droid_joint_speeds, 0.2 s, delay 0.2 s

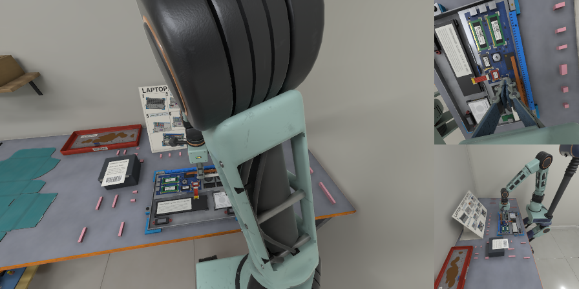R joints -54 18 -39 122 16 45 -85, 396 132 846, 0 -1 -100, 100 1 0, 0. Torso joints 244. Base. Camera 1 123 1384, 71 -10 -69, -14 -99 0

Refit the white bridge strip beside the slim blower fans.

[0.08, 0.12, 0.08, 0.01, 0.10, -0.10, -0.09, 1.00, -0.001, 0.000, 0.000, 0.00]
